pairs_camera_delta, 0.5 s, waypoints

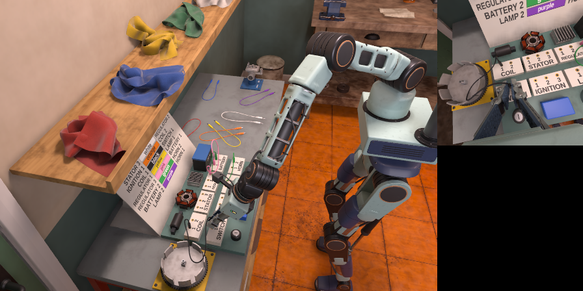R -17 237 1011, -45 58 68, 26 -65 72, 8. Base. Camera 1721, -3 -75 -66

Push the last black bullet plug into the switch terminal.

position x=+1 y=+4 z=+3 rotation rx=+0.1 ry=+0.0 rz=+0.0 grip=-8 | base forward=+0 left=+0 turn_left=+0.0
